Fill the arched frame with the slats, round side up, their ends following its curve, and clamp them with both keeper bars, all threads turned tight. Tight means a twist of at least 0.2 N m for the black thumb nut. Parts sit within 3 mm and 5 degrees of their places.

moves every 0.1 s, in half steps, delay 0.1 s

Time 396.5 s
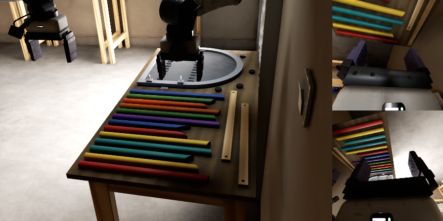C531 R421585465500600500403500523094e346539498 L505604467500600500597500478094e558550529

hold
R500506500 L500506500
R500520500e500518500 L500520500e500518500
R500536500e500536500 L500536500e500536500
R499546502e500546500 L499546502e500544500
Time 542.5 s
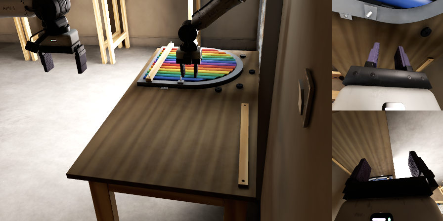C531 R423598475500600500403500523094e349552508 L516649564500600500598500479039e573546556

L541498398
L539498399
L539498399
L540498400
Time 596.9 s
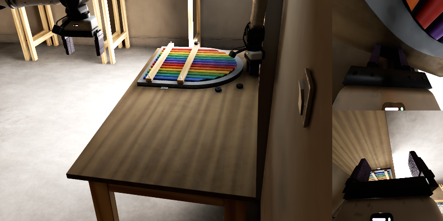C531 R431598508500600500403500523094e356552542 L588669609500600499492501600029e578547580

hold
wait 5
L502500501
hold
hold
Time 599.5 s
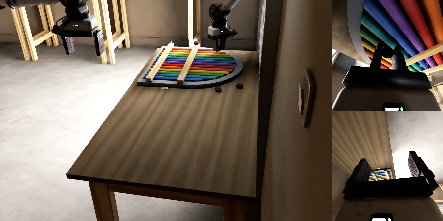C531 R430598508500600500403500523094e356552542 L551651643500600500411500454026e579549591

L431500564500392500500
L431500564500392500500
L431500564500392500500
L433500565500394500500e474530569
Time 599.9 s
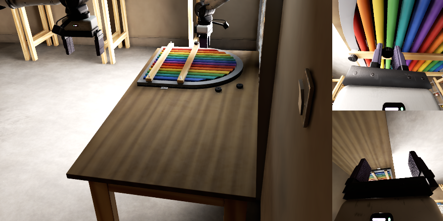C531 R431598508500600500403500523094e356552542 L536651657500600500474500403026e575557604

L433500565500394500500e471528572
L429500564499392502500e467522578
L431500564500392500500e466516581
L431500564500394500500e463510585
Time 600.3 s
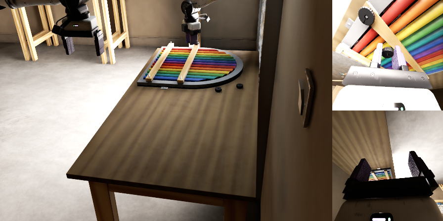C531 R430598508500600500403500523094e356552542 L521651671500600500553500415026e569563620

L431500564500394500500e458504585
L433498565500392500500e454500584
L434500561499394502500e451496581
L441502555499404502500e452494573
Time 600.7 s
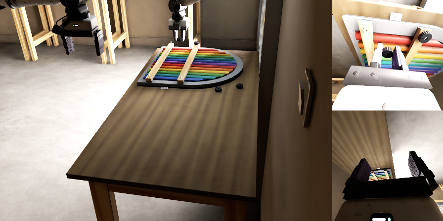C531 R430598508500600500403500523094e356552542 L506651685501600500598499481026e559564639

L458510539502434501500e461500549
L479518521502466501500
L492514506500488500500
hold
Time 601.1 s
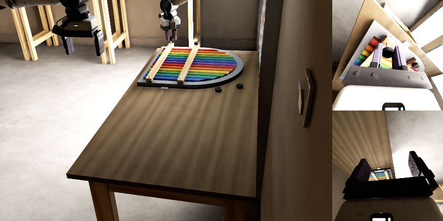C531 R430598508500600500403500523094e356552542 L496654694500600500595500531026e551564650

L500500500500500500500
hold
hold
hold
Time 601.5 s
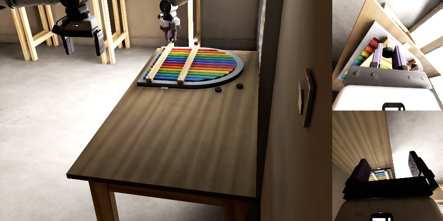C531 R430598508500600500403500523094e356552542 L496654694500600500595500533026e550564651

L500502500
L500506500
L498508499
L498508499
L501508498
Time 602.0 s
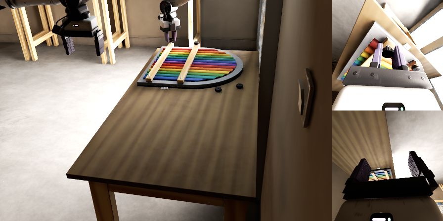C531 R430598508500600500403500523094e356552542 L496655694500600500595500533026e550565651

L503508499
L500508500
L500506500
L500506500500506500500
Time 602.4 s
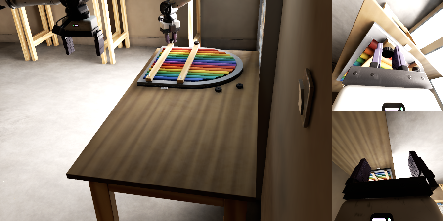C531 R430598508500600500403500523094e356552542 L496657694500600500595500533026e549566651

L500504500500546500500
L501502498500588500500e499524477
L501500498500606500500
L501500498500610500500
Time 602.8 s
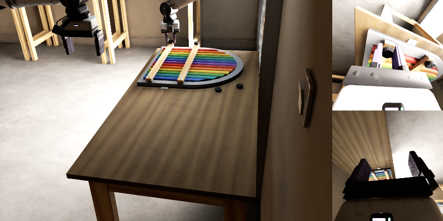C531 R430598508500600500403500523094e356552542 L496658694500600500599500489026e548568648

L501500498500610500500e495528471
L501500498500610500500
L501500498500610500500
L501500498500610500500e491530470
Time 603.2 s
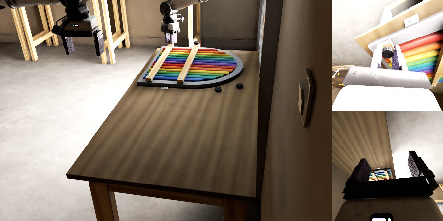C531 R430598508500600500403500523094e356552542 L496658694500600500558500419026e548574643

L501500496500608500500
L501500496500608500500
L501500496500610500500e483528469
L501500496500610500500
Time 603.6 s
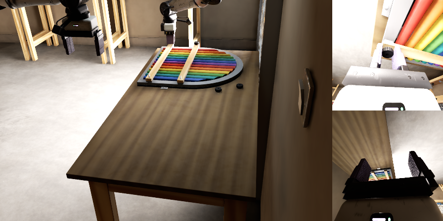C531 R430598508500600500403500523094e356552541 L496658694500600500479500402026e545580637

L501500496500610500500
L501500496500610500500e478530470
L501500496500610500500
L501500496500610500500
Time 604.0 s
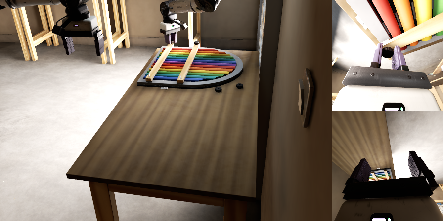C531 R430598508500600500403500523094e356552542 L496658694500600500413500450026e541586630

L501500496500610500500
L499500496500608500500e480518483
L499500496500608500500e492506493
L499500497499610502500e502500501
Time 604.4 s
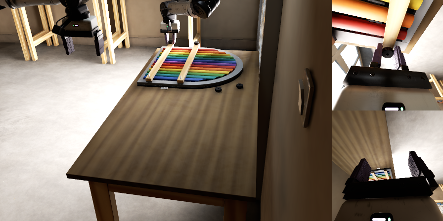C531 R430598508500600500403500523094e356552542 L496658694500600500405500531026e536591625

L499500497499610502500e502500501
L499500497500610500500e499502497
L499498497500610500500e500500500
L499496497499610502500e502498501
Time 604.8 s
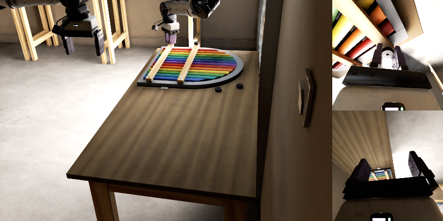C531 R430598508500600500403500523094e356552542 L496658694500600500460500592026e535592625

L501494498499608502500e504498501
L501492498500602500500
L501492498500564500500
hold
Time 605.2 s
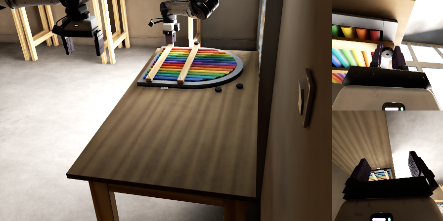C531 R430598509500600500403500523094e356552542 L496658694500600500534500594026e535593624

hold
hold
L501500498500500500500
hold
hold
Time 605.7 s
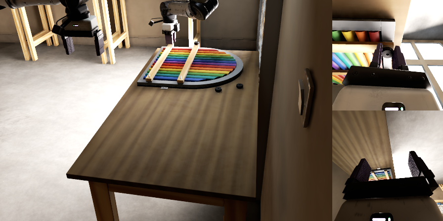C531 R430598508500600500403500523094e356552542 L496658694500600500538500592026e534593624

hold
L501500498500500500500
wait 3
L501500498500498500510
L501500498500498500507
hold
L500500500500500500500
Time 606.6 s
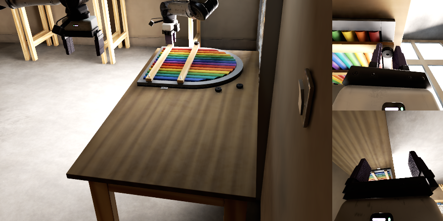C531 R430598508500600500403500523094e356552542 L496658694500600500539500592033e533593624

L499498502500488500500
L499494502500448500500
L500494500500408500500
L500496500500392500500
